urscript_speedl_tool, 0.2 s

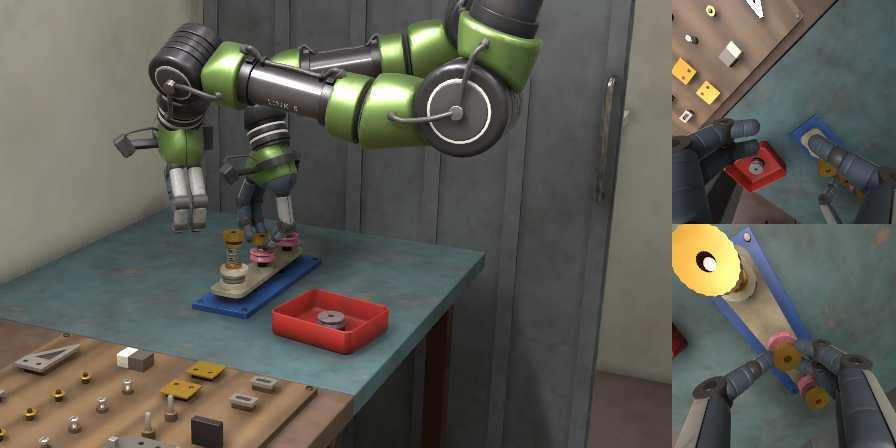R -99 482 1460, -11 98 14, -64 -18 75, 18, tips 0 -17 143, 12 19 145, -12 18 146. L -194 406 1273, 0 100 0, -32 0 95, 46, tips 0 32 130, 12 -31 131, -12 -31 131. Base. Camera 560, 1 30 95, 100 -2 0

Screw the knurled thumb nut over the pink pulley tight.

speedl(in_tool([0.011, 0.003, 0.001, -0.01, -0.40, 2.19]), a=5) # right
rq_move(248) # right
set_thumb([0.000, 0.000, 0.000]) # right
set_index([0.000, 0.000, 0.000]) # right
set_middle([0.000, 0.000, 0.000]) # right
speedl(in_tool([0.000, 0.000, 0.000, 0.00, 0.00, 0.00]), a=5) # left
rq_move(162) # left
set_thumb([0.000, 0.000, 0.000]) # left
set_index([0.000, 0.000, 0.000]) # left
set_middle([0.000, 0.000, 0.000]) # left
set_base([0.000, 0.000, 0.00])
